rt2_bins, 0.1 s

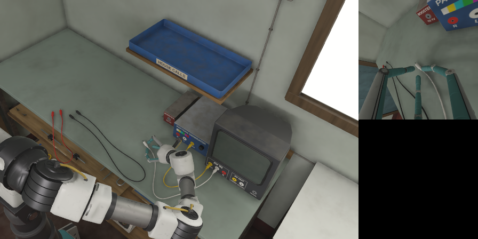R 569 -118 37, 28 76 -58, -20 -54 -82, 22, tips 0 -18 199, 15 9 199, -15 9 200. Base. Camera -183 -690 1283, 58 34 -74, 57 -81 8

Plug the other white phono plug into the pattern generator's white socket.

0 130 133 124 131 126 128 222 128 128 128 128 128 128 128 128 128 128 128 128
